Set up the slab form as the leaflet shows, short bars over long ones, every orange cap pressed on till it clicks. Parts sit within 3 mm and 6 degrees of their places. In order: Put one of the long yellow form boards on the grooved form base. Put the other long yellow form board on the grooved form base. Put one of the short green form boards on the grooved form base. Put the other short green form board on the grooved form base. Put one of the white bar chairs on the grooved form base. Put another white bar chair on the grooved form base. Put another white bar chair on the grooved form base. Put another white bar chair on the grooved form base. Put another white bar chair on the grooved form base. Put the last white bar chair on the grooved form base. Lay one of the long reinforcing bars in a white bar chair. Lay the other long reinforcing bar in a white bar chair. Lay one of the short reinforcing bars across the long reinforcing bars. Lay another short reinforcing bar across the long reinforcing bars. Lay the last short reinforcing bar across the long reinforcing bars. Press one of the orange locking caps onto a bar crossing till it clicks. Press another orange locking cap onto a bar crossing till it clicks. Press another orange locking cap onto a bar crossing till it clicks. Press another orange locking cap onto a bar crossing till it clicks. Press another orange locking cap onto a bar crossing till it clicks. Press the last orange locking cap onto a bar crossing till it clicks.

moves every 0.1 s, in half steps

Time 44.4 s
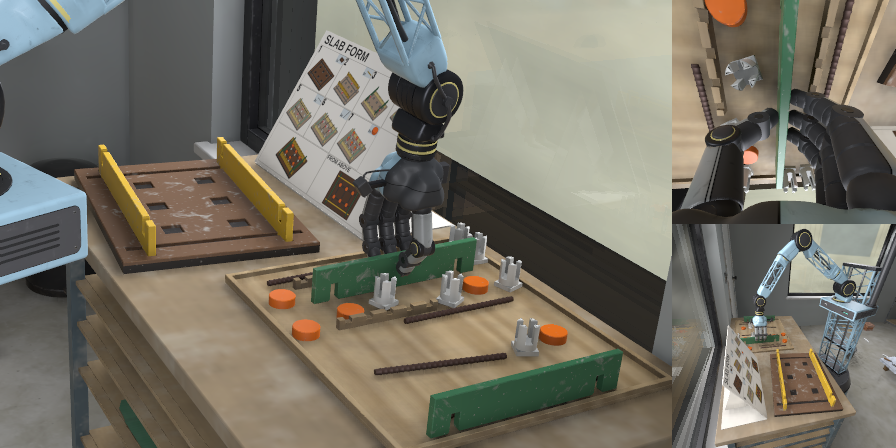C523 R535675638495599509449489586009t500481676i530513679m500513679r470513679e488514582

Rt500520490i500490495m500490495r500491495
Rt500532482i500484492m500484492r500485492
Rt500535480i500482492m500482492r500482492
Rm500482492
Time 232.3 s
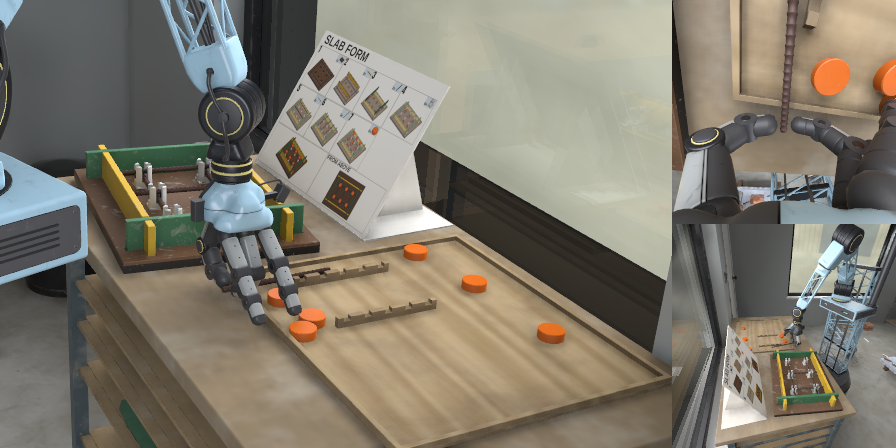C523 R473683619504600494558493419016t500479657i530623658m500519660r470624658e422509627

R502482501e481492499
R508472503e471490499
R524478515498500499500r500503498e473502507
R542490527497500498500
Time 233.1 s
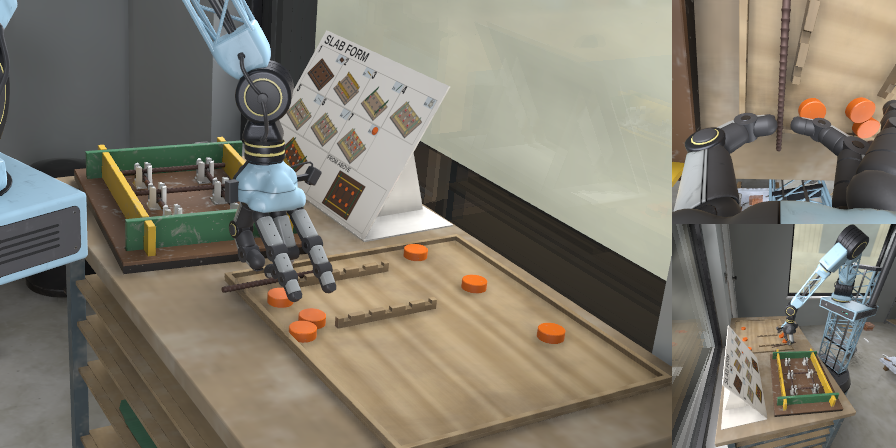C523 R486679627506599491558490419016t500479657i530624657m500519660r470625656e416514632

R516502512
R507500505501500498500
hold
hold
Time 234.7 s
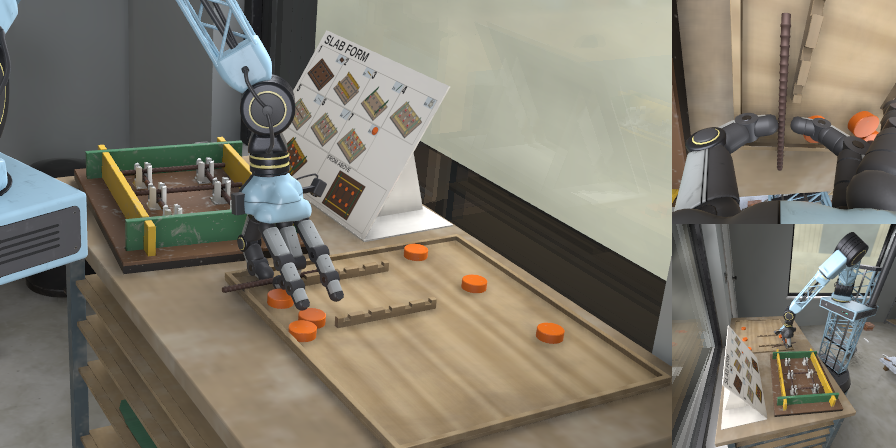C523 R489684629509599488557485419015t500480658i530624657m500518660r470625657e416521637

Rt500503500m500497500
Rt500505500m500495500
Rm500495500
Rt500504500m500495500
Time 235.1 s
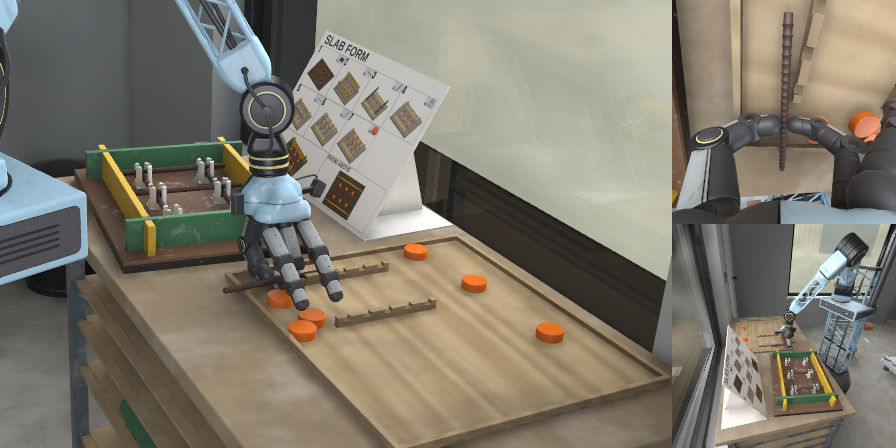C523 R488685629509599488557485419007t500484658i530624657m500514660r470625657e415522637

Rt500499500m500495500
Rt500506496i500498502m500488493r500497503
Rt500514491i500495504m500477484r500493506
Rt500520486i500492506m500470476r500493506
Ri500492506m500472478r500492506
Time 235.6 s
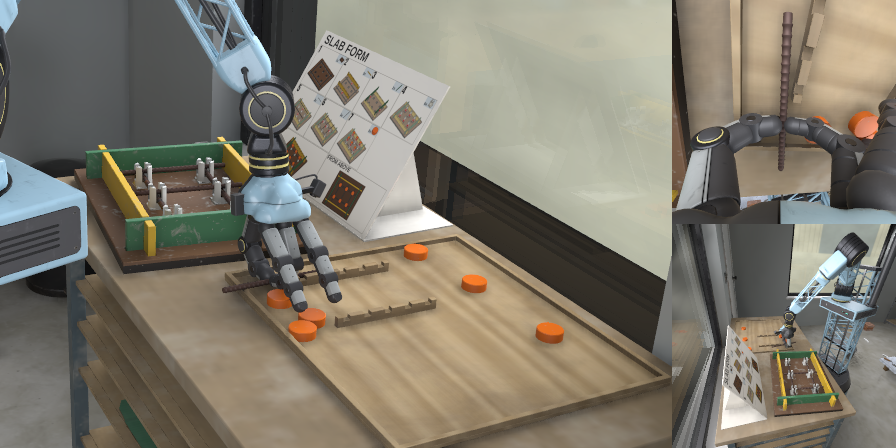C523 R488685629509599488557485419001t500486656i530620661m500510658r470620661e415522637

Rt500520487i500492506m500470478r500492506
Ri500492505r500492506
Ri500492505r500492505
R500500500i500492505r500492505
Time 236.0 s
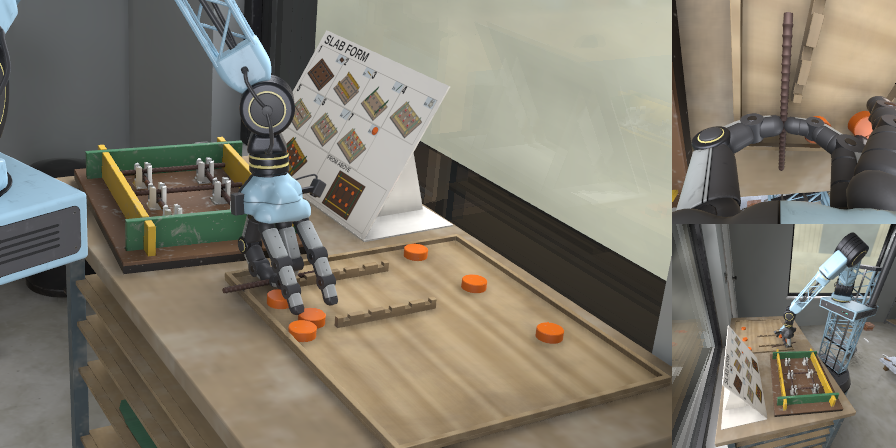C523 R488684629509599488557485419000t500487656i530610667m500510659r470611668e415522637

R500490500i500494504r500492505
R500472500i500494504r500492505
R500454500i500494504r500492505e477472488
R500442500i500493504e469468485
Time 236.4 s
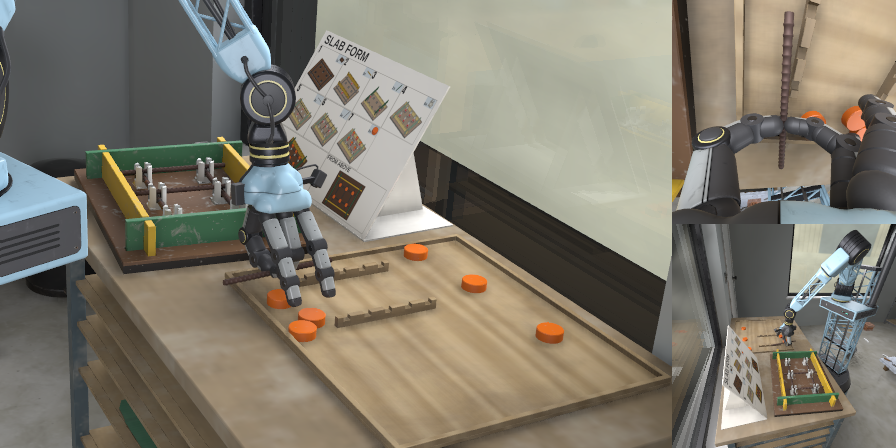C523 R489679629509599488557485419000t500487656i530602672m500510659r470602673e412518636

R492440511i500493504e455472487
R477444533497504500500e435486495
R460458555494508498500
R448474573493510495500
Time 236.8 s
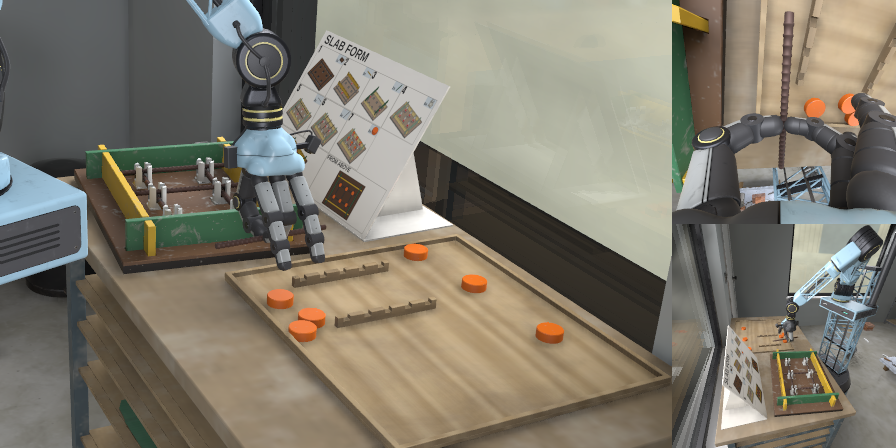C523 R484667635509599486554484418000t500487656i530596676m500510659r470600675e399515634

R443486580493510495500
R442488581493510495500
R443490582492510497500
R441490583494512498500e429542513
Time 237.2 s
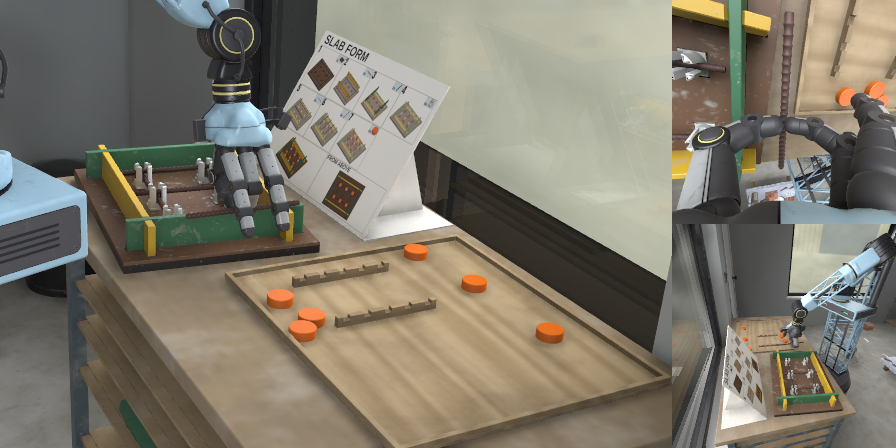C523 R471664653511598481547478414000t500487656i530595676m500510659r470600675e381522637

R443488583495512497500e434540509
R442486581495510497500e443538508
R449496574494508498500
R457512563496508499500
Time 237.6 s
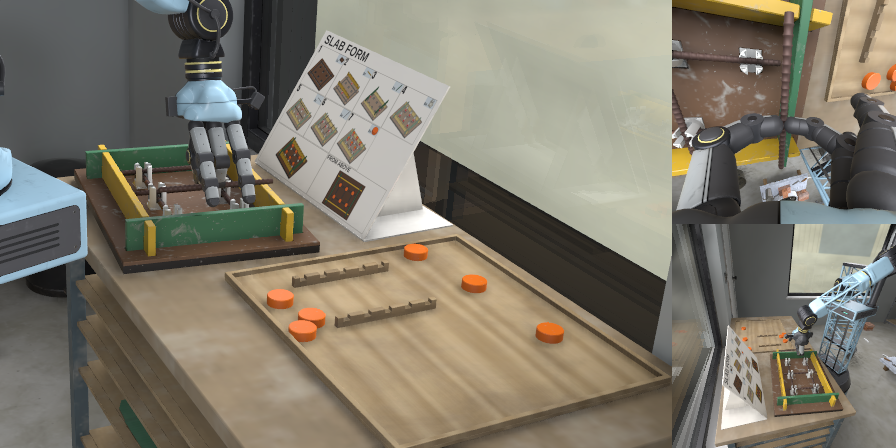C523 R459662671511596476540473412000t500487656i530595676m500510659r470600675e368531640

R471526543498506499500
R486530520
R497524505
R500512500
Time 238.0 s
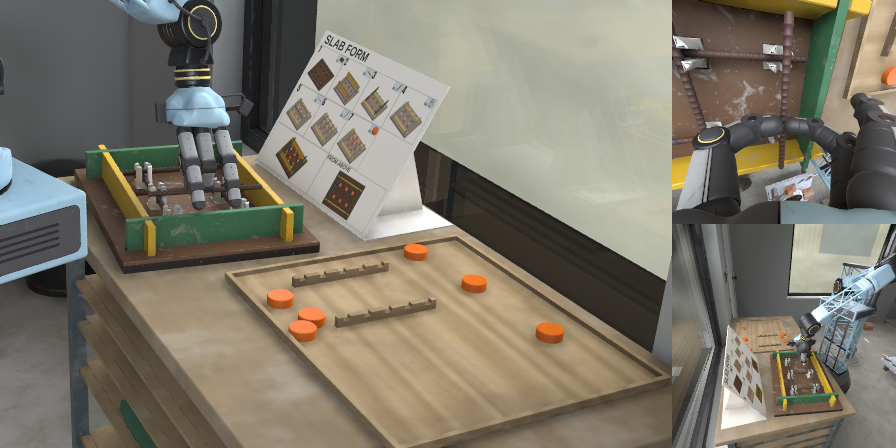C523 R455668677511596475537472411000t500487656i530595676m500510659r470599675e366537642

R500504500
hold
hold
R501498498
hold
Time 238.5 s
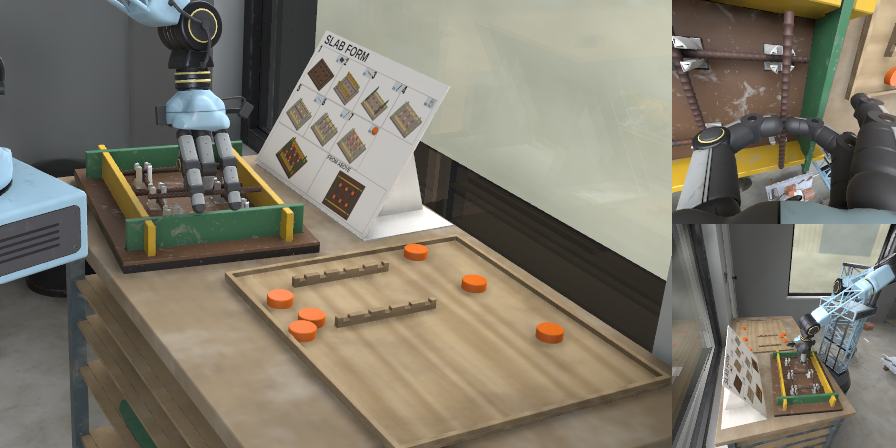C523 R455669677511596475537473411000t500487656i530595676m500510659r470599675e366537642

hold
R504500501501502498500
R509500501
R507502500
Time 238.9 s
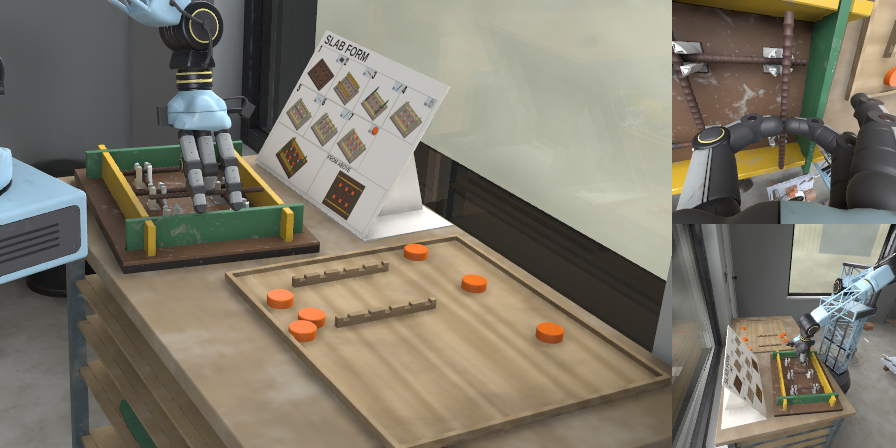C523 R456669677512596475536473411000t500487656i530595676m500510659r470599675e367537642

R503506500
R500512500
R500518500
R500522500
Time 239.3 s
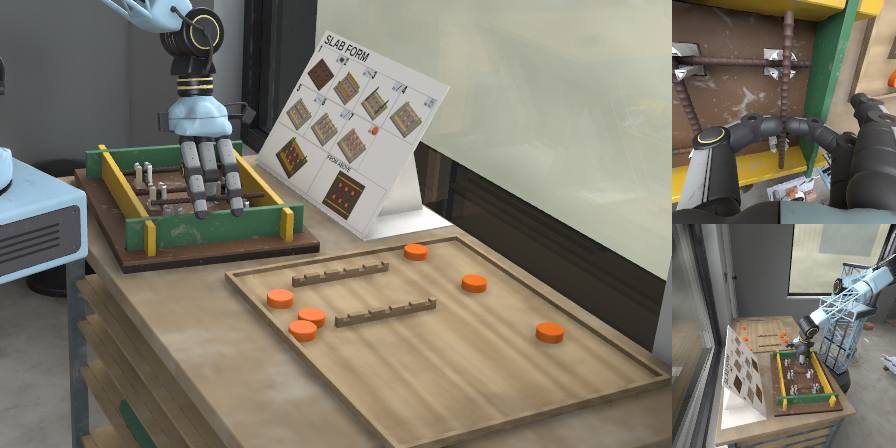C523 R456672677512596475536473411000t500487656i530595676m500510659r470599675e367539643

R500522500
R500518500
R500516500
R500510500e493512503
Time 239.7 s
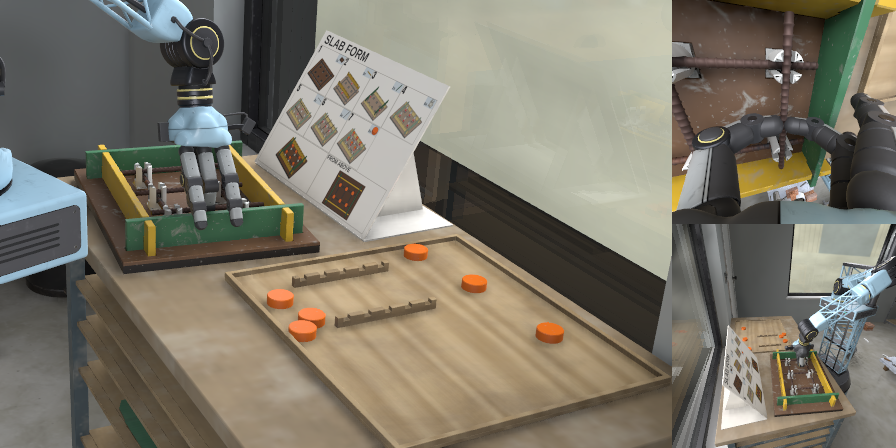C523 R456676677512596475536473411000t500487656i530595676m500510659r470599675e368541644

R500506500e493512503
Re494506501
hold
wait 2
R498500499
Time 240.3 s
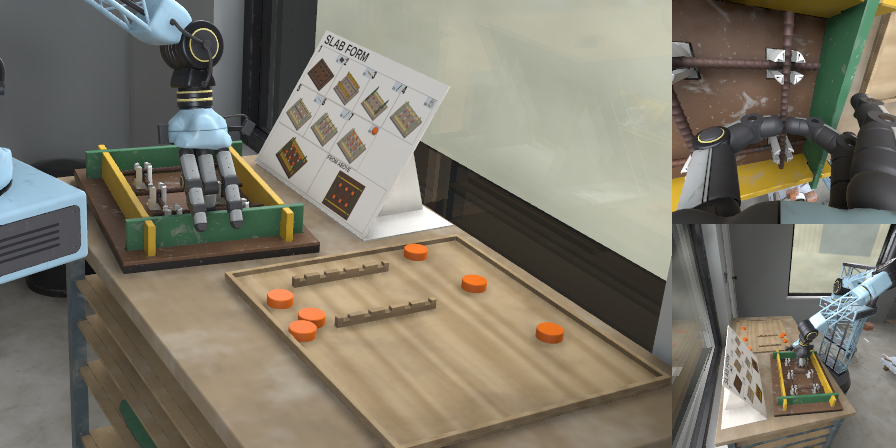C523 R456677677512596475536473411000t500487656i530595676m500510659r470599675e367543645

R497500498
R497502498
R497504498
hold
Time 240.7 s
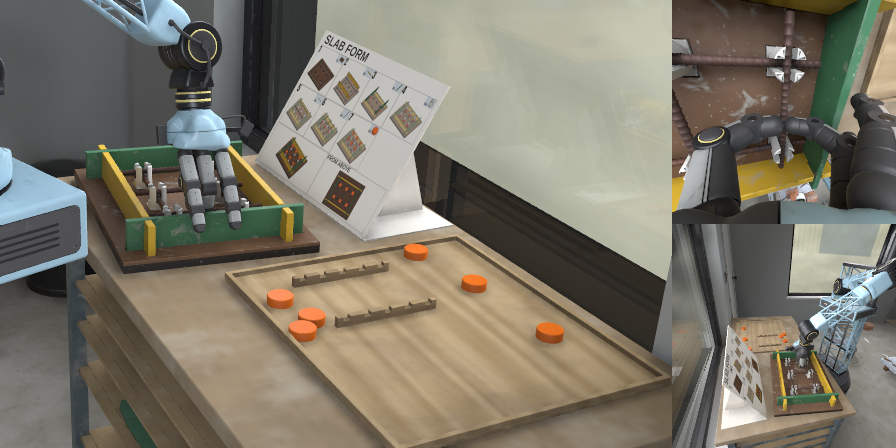C523 R455677677512596475536473411000t500487656i530595676m500511659r470599675e367543645

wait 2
Rt500510494m500483490
R500500500t500499500m500499500
R500498500m500499500
Rt500499500m500500499
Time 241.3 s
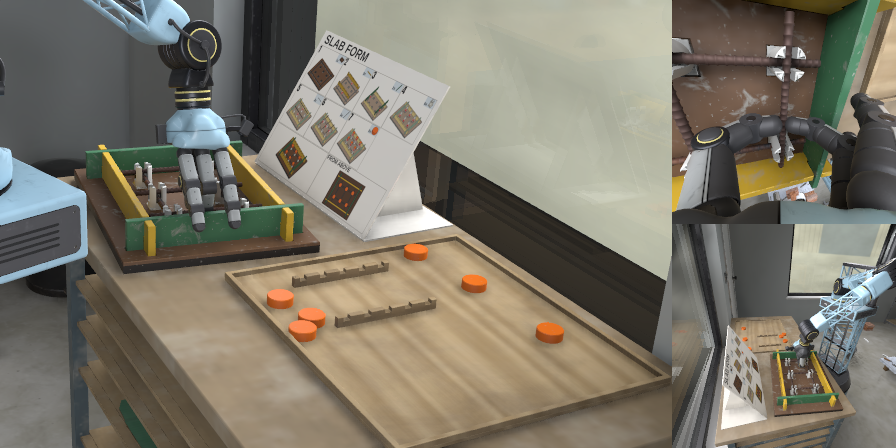C523 R455677677512596475536473411003t500485657i530595676m500512660r470599675e367543645

R500498497t500499500m500500499
R500494497m500501500
R500474500t500496500m500504500
R502454497t500495500
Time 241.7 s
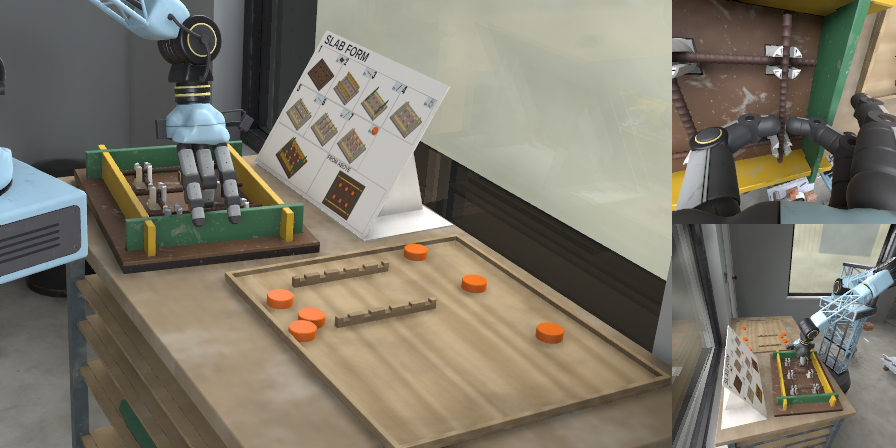C523 R455673677512596476536473411008t500483657i530595676m500514659r470599675e366541644

R510438485500498500500t500496500i500505497r500505497
R522438469500494503500t500499500i500517491r500514492
R540464445504490505500t500500501i500519489m500501501r500514491
R555496419504484508500i500517489r500513491
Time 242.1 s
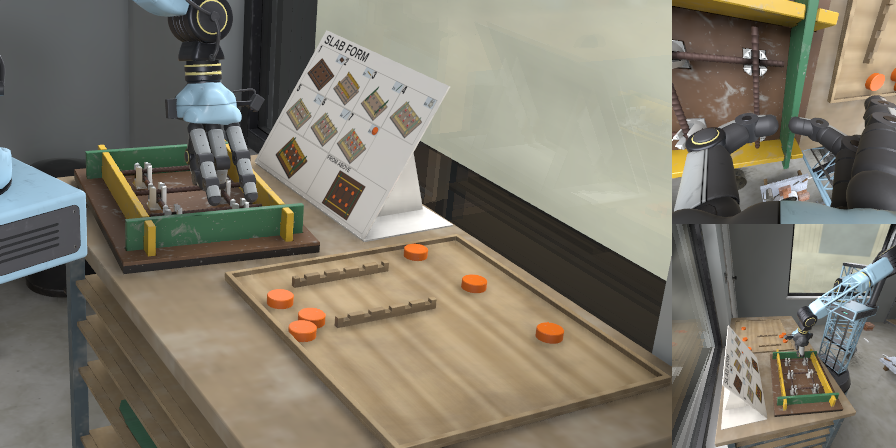C523 R461663667511597478542475413012t500481657i530612667m500516660r470612667e369530640

R561512408505482511500i500511491r500511491
R562512409505482511500i500510492m500501500r500510492e577460491
R562510409504484508500i500507494r500508494
R562512409504484508500
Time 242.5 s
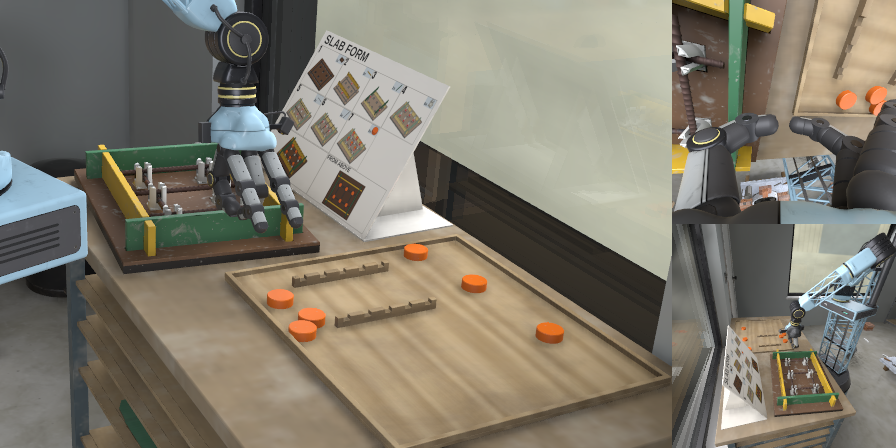C523 R475666648507598482555481419013t500481658i530623658m500517660r470624658e386521638

R562512409503482510500i500501499
R564510408503482510500i500503497
R562510409503484510500r500501499
R562510409503484510500e600484478
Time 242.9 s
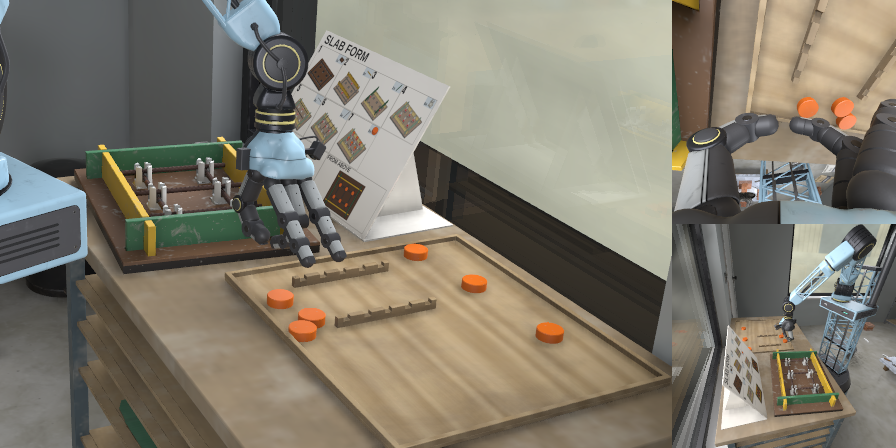C523 R488669628501599485566488426013t500481658i530622659m500517660r470623658e409514633

R562512409503482510500r500502498
R561512411501482508500
R558510416501484508500
R552508424501486508500
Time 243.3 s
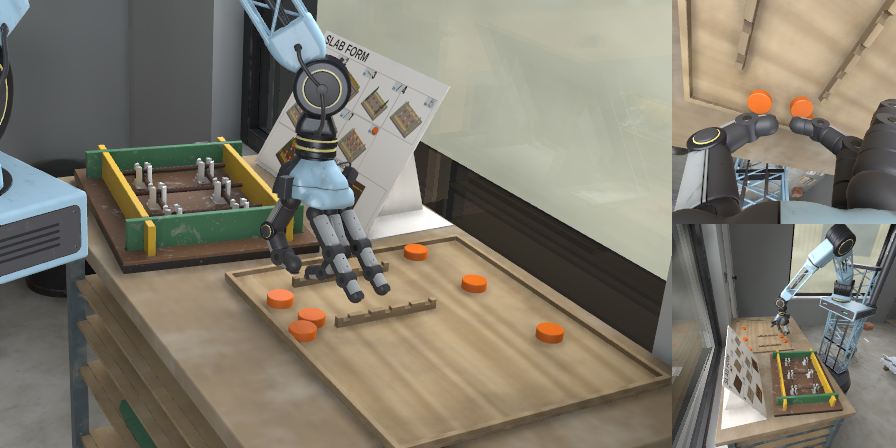C523 R501671609496599486576494436013t500481658i530622659m500517660r470623659e431511627

R539506442501490506500
R527504463500494503500
R512502484499496502500
R505500493
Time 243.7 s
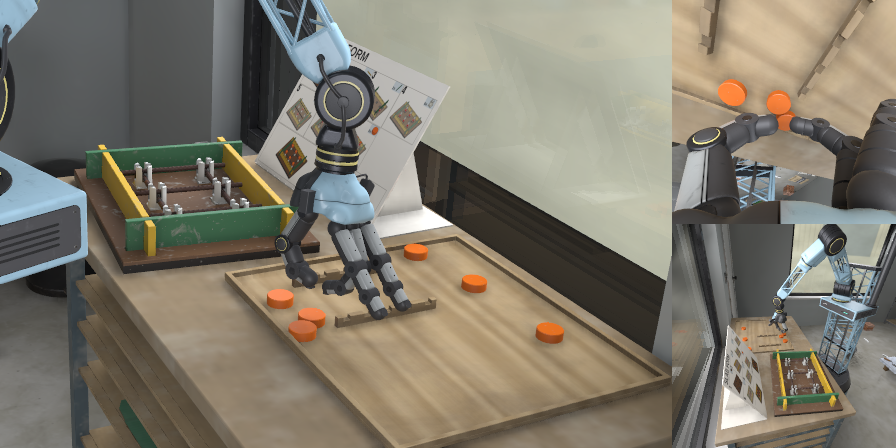C523 R506672602494599486579496439013t500481658i530622659m500517660r470623659e441511623

hold
hold
hold
Rt500496500m500503500
Rt500493500m500507500
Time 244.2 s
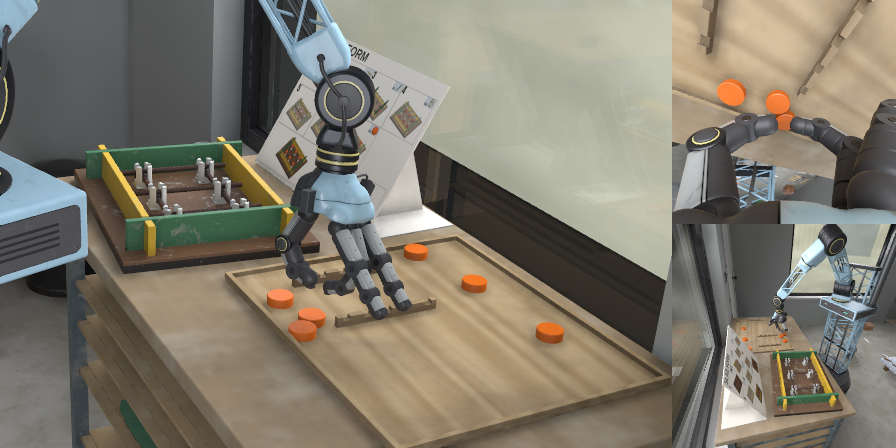C523 R506672602494599485579496439016t500479658i530622659m500519660r470623659e441512623

Rt500490500m500510500
Rt500489500m500511500
Rt500488501m500511500
Rt500491502m500508500
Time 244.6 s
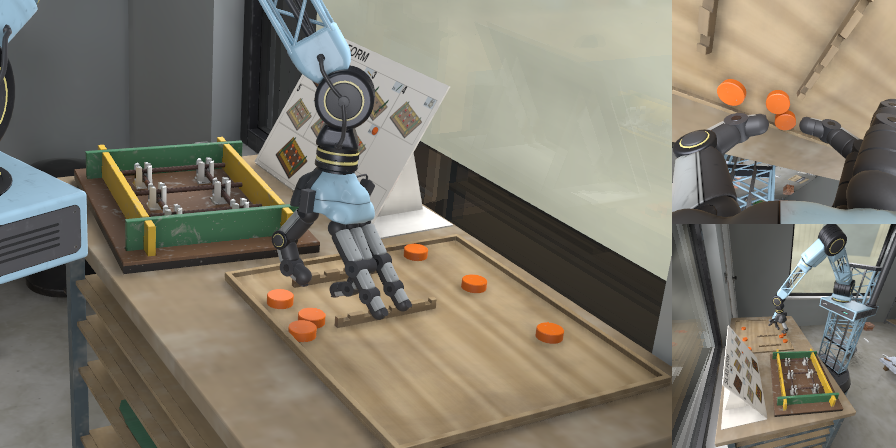C523 R506672602494599485579496439041t500467658i530622659m500531660r470623659e441512623

Rt500494501
Rt500497500
R498510499507500497500t500499499
R491528499519500491500e532480466
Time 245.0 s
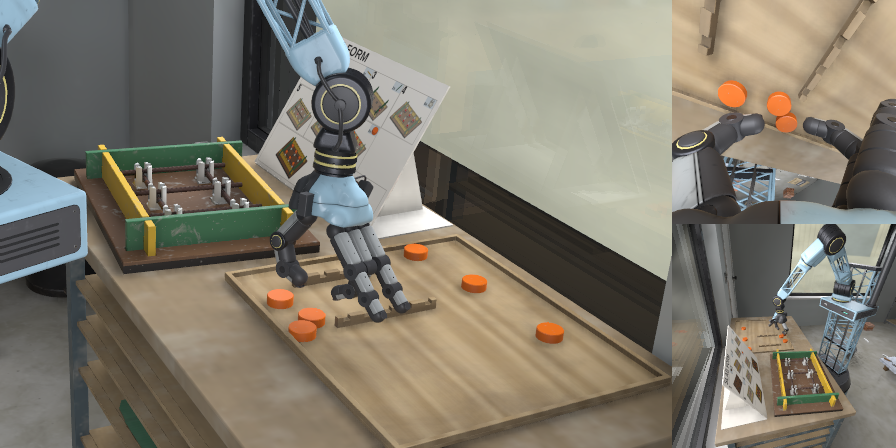C523 R506674602496599489579496439048t500463658i530622659m500534660r470623659e442511622

R491538496521500488500e546478457
R492538494517500490500e555486458
R497536498509500494500e550498467
R498534499504500498500e540510482
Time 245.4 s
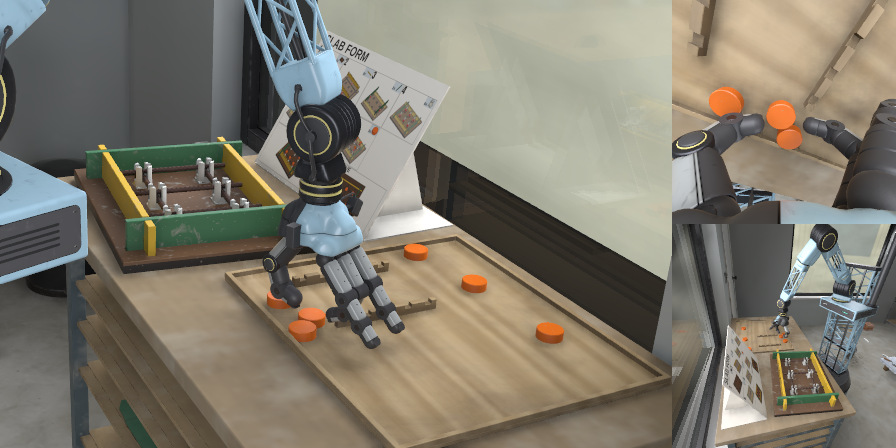C523 R504683601502600498579497439048t500463658i530622659m500534660r470623659e452509614

R497524500e522510494
Re510504497
R500504500
hold
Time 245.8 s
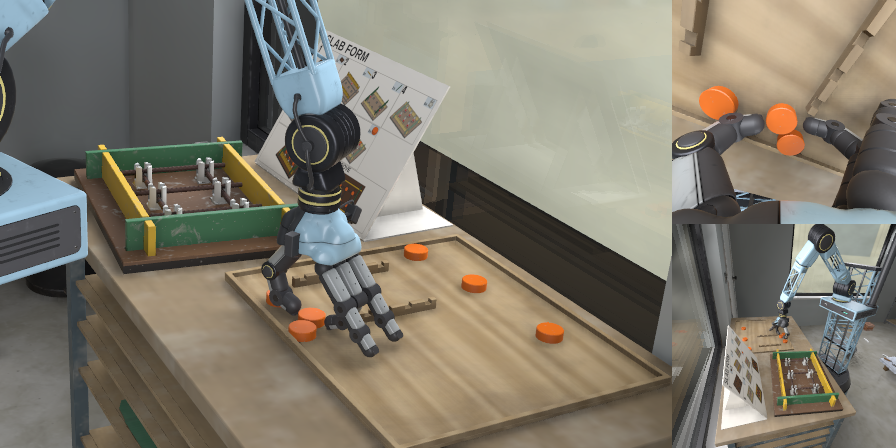C523 R504685601501600499579498439048t500463658i530622659m500534660r470623659e455510613

hold
Rt500501500i500503497m500498500r500502498
Rt500504500m500495500
Rm500495500
Ri500503497m500495500
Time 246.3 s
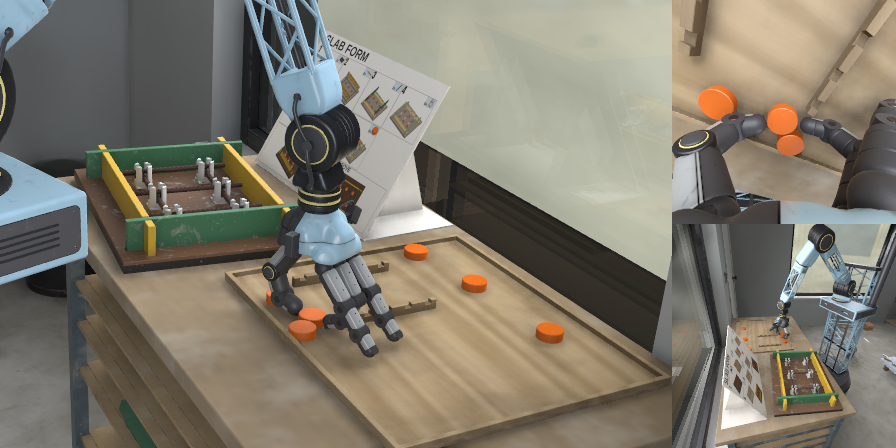C523 R504685601502600499579498439041t500466658i530621660m500530660r470622659e455510613

Rt500504500m500495500
Rt500506500m500495500
Rt500501500m500499500
Rt500508497i500502498m500487494r500501499
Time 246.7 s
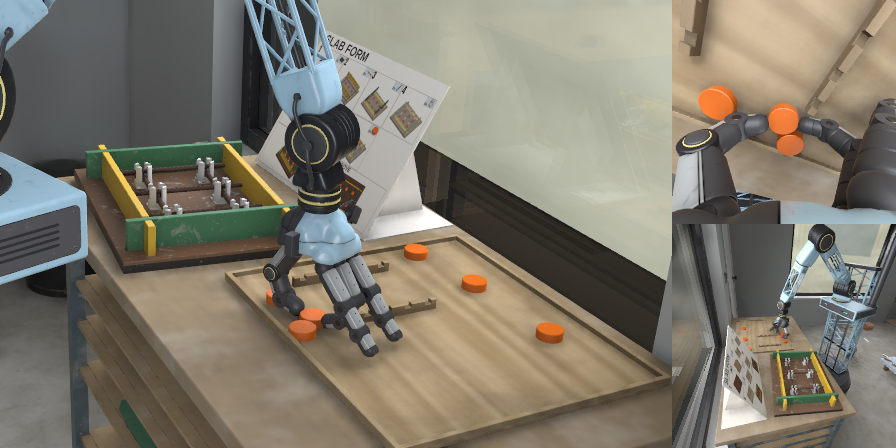C523 R504685601502600499579498439036t500469658i530621660m500528661r470622659e455510613

Rt500515492i500499501m500474485r500497502
Rt500522488i500495504m500466478r500494505
Rt500521489i500493506m500468481r500492506
Rt500523489i500492506m500467481r500494504
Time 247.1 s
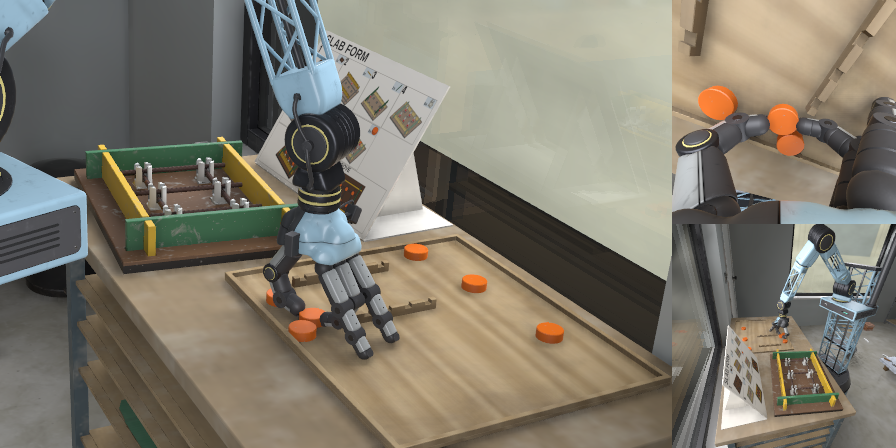C523 R504685601502600499579498439032t500470657i530615665m500526659r470613667e455510613

Rt500522489i500493505r500496503
Rr500497502
hold
hold
Ri500499501m500466480r500496502
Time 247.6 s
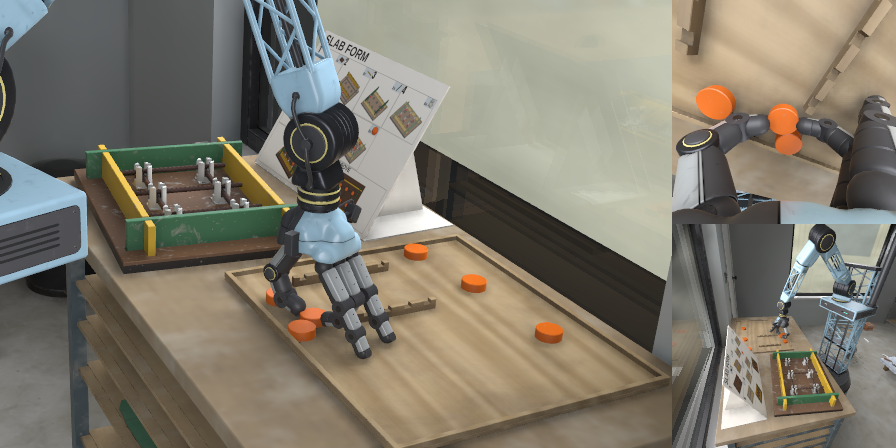C523 R504684601503600498579497439032t500470658i530609670m500526659r470610669e454510614

R497498500r500495503
R498480499t500522488r500494504
R500456500r500493504
R500432500
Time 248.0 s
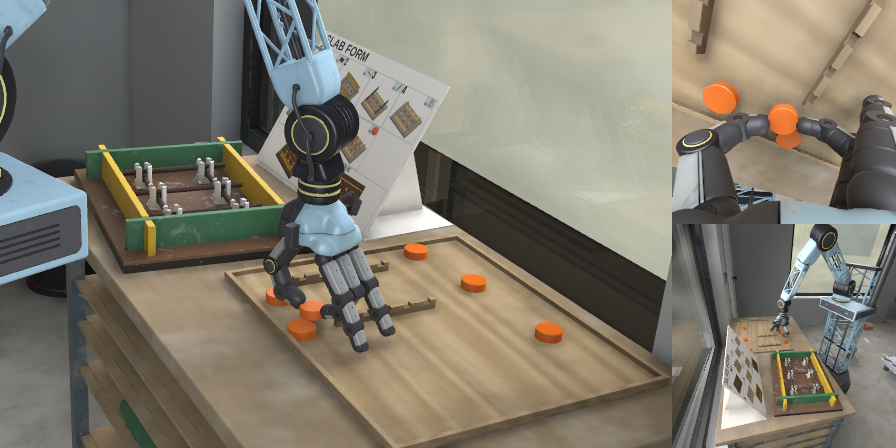C523 R504680601502600499579497439032t500470658i530608670m500525659r470604672e451507613

R494420505e435454495
R474432533500498500500r500498501
R452456564499494502500r500497501
R438476583499492502500
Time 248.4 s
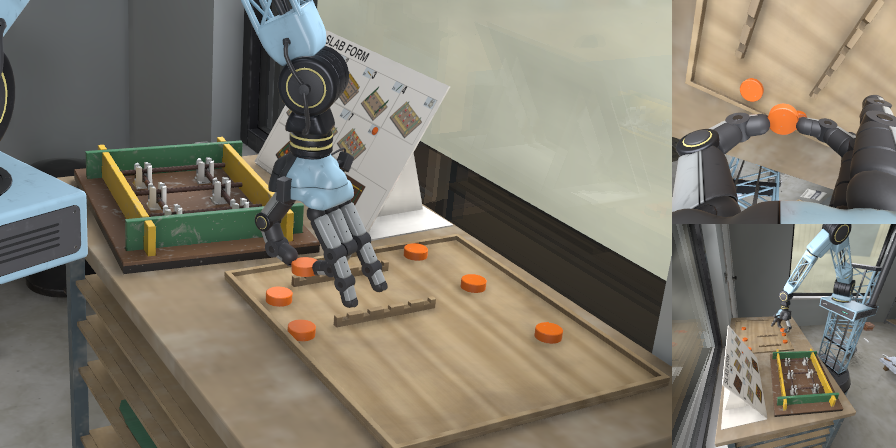C523 R499666608502600499580498440032t500470658i530608670m500525659r470600674e436498613

R434488588499492502500
R433494590500492500500r500496501e422504530
R432496592500492500500
R432494592502494501500
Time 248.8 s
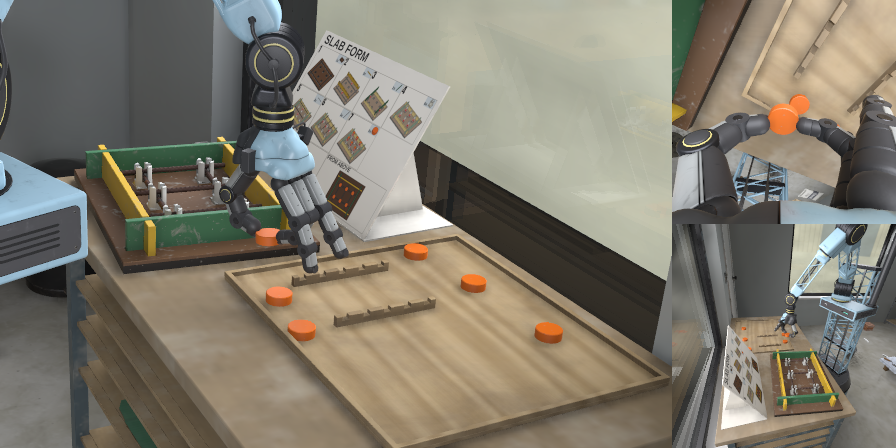C523 R484664628502600499584498445032t500470658i530608670m500525659r470595676e419499619

R434492588502494501500
R436494587502492501500
R435494591500492500500e432514520
R433494590500492500500e432516520
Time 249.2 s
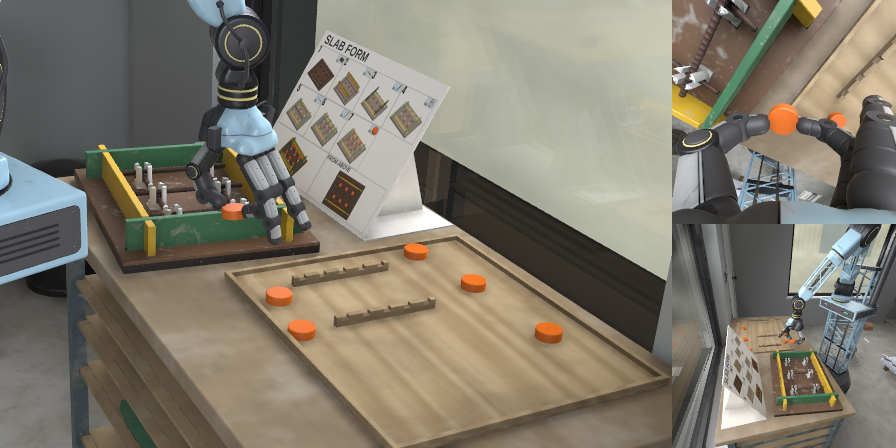C523 R470662647502600500586498450032t500470658i530608670m500525659r470594676e404500623

R433492590502492501500e437516516
R434492588502494501500
R436494589502494501500
R435494591502492501500
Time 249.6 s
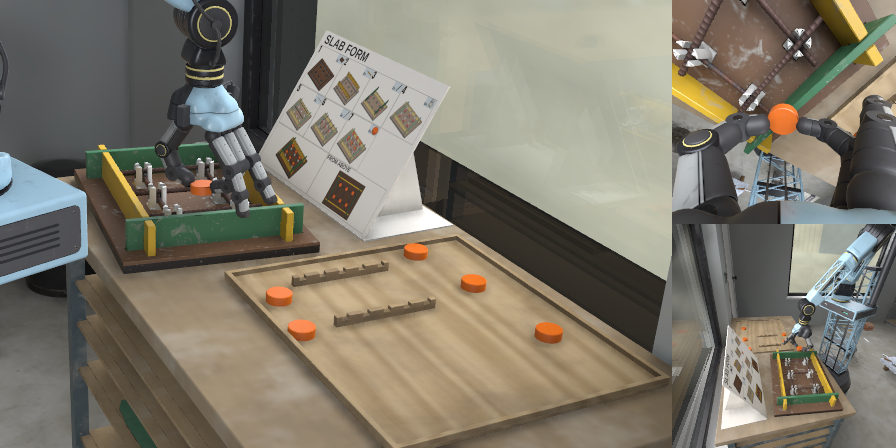C523 R456661667501600500589499454032t500470658i530608670m500525659r470594676e390504626

R434494588502492501500
R434492588502492501500e451524514
R437494588502492501500
R443506580502494501500
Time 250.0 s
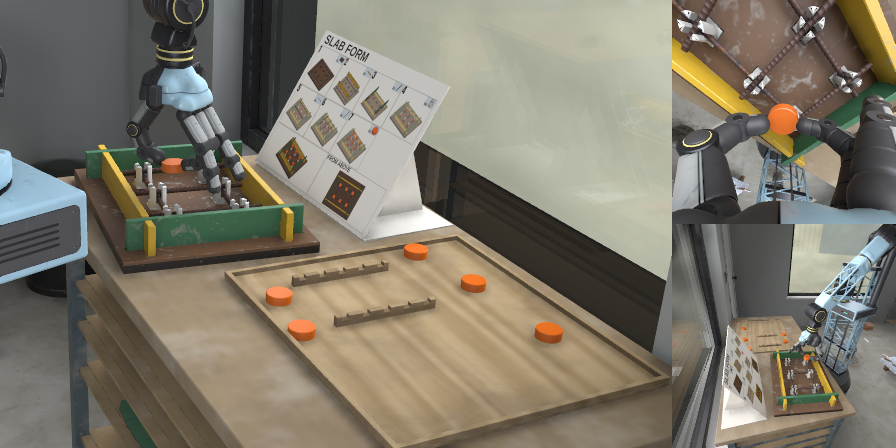C523 R441659687501600501592500460032t500470658i530608670m500525659r470594676e380510629

R453518565502496501500
R473530537
R490532515
R499522502
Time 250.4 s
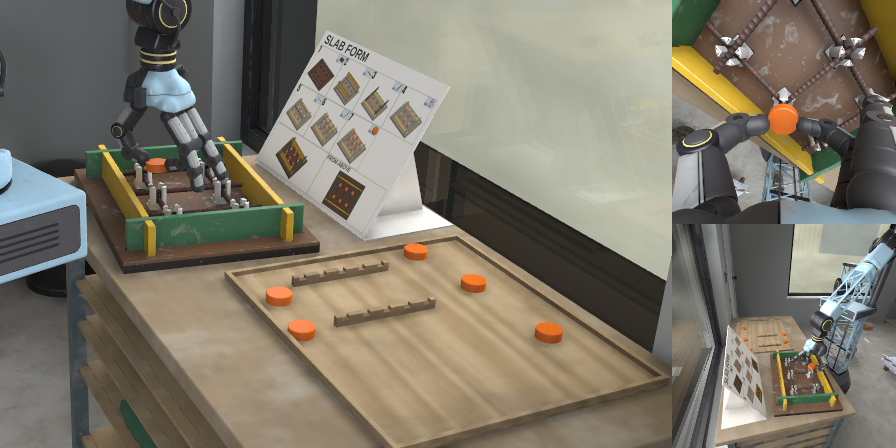C523 R434665696500600501592500462032t500470658i530608670m500525659r470594676e377516633

R500508500
hold
hold
R501500498
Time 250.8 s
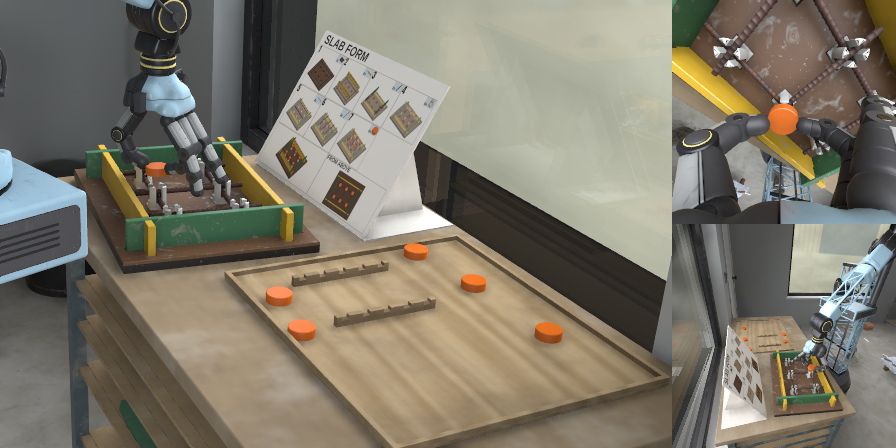C523 R434666696500600501592500461032t500470658i530608670m500525659r470594676e377517634

hold
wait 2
R501504498501498498500
R501510498
R500512500503500500500
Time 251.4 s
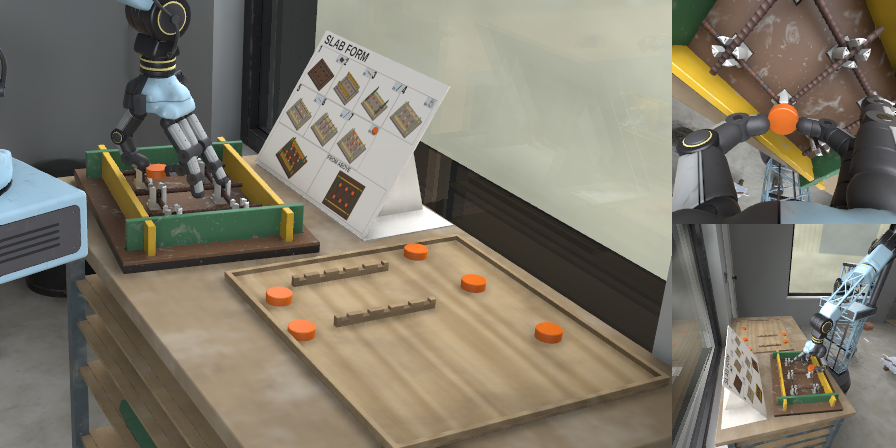C523 R434667696501600502593500462032t500470658i530608670m500525659r470594676e378517634

R502510501504500498500t500522487m500467481
R501510498
R500510500
R502510501
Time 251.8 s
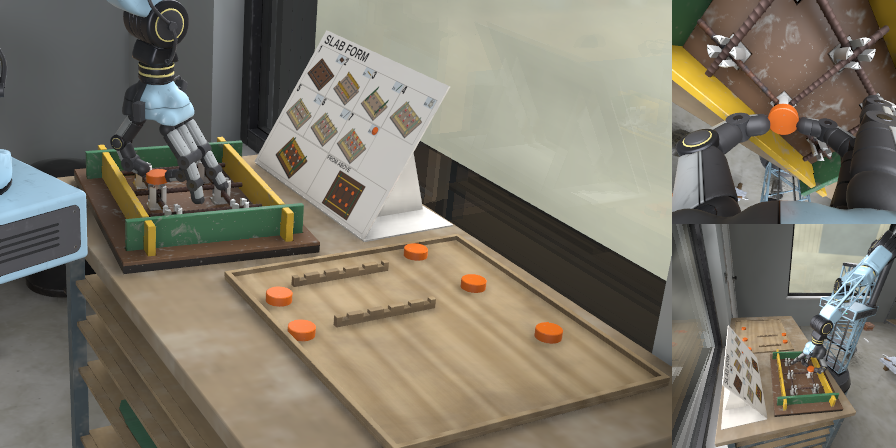C523 R434670696502600503593500462032t500471657i530608670m500526659r470594676e378518634

R502510501
R500510500
R500510500
R501512498
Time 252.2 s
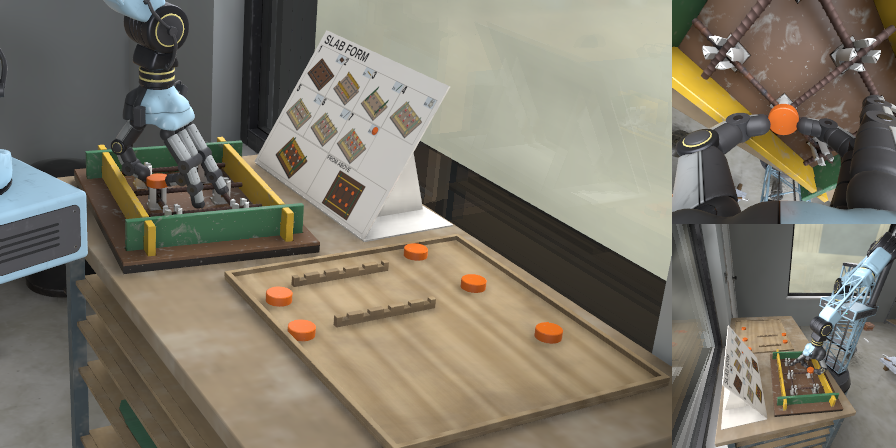C523 R435672696502600503593500462032t500471657i530608670m500526659r470594676e378519635

R501516498
R501518498
R501520498e497514508
R501524498e496516509
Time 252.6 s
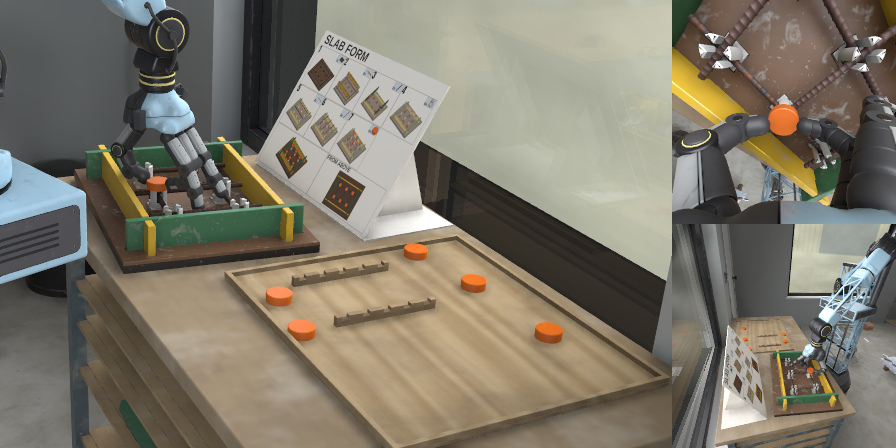C523 R435673696501600504593500462032t500471656i530608670m500526659r470594676e379520636

R501522498t500522490m500466480e499514509
R501526498e503516510
R501530498e503518510
R502502501500500500500e498500499
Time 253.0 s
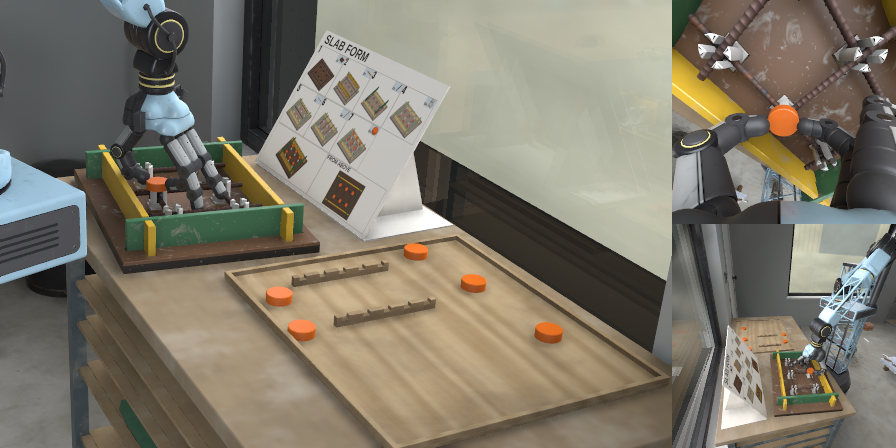C523 R434674696502600504593500462033t500470656i530608670m500526658r470594676e379520636

Re497500500
hold
hold
R502504501
